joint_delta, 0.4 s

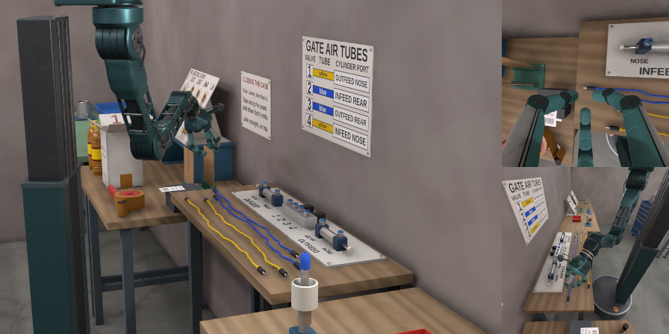R joints -71 20 98 -2 -56 164, 290 506 157, 32 29 -90, -10 -94 -34, 27, tips 0 -22 152, 19 11 152, -19 11 152. Torso joints 775. Base. Camera 398 -2044 697, 1 97 -23, 100 -1 -1

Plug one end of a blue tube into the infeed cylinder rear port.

R500501504500494500501t500499499i501500500m499500500 T457
